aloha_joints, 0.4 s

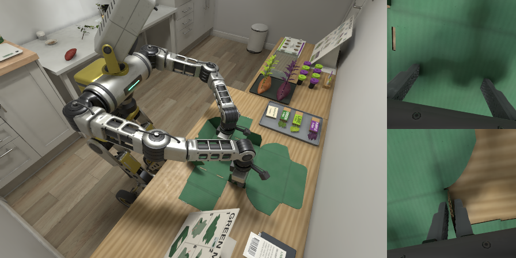R joints 87 3 -98 32 -89 76 -146, 636 -98 810, 14 -1 -99, -7 -100 0, 12. L joints 79 18 -87 74 79 -86 50, 513 66 785, 1 0 -100, -11 -99 0, 99. Torso joints 313. Base. Camera 600 -515 1552, -26 61 -75, 92 40 1
[1.378, 0.307, -1.517, 1.283, 1.386, -1.508, 0.869, 0.90, 1.516, 0.047, -1.709, 0.553, -1.559, 1.333, -2.551, 0.11, 0.313, 0.000, 0.000, 0.000]

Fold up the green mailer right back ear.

[1.364, 0.297, -1.535, 1.270, 1.375, -1.503, 0.864, 0.91, 1.515, 0.038, -1.708, 0.534, -1.559, 1.333, -2.561, 0.02, 0.312, 0.000, 0.000, 0.000]
